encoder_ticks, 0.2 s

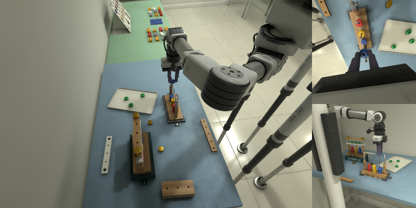R joints -43 104 88 132 78 82 2, 565 -145 977, 0 -1 -100, 100 1 0, 24. Torso joints 670. Base. Camera 706 490 1521, -5 -66 -75, -99 12 -4
1557,3234,3044,3546,2931,2982,2067,24,670,0,0,2048

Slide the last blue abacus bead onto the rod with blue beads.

1563,3217,3085,3552,2972,2961,2058,20,670,0,0,2048
